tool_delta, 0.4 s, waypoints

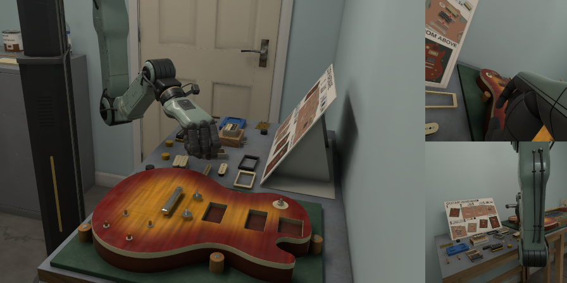R -2 413 852, 18 95 -23, 56 -30 -78, 10, tips 22 36 129, 24 77 131, 8 52 89, -14 48 80. Base. Camera 498, 2 39 92, 100 -5 0

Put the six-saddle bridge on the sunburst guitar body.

R547436519531505460501t500500500i499500500m499500500r500500500 B500500500
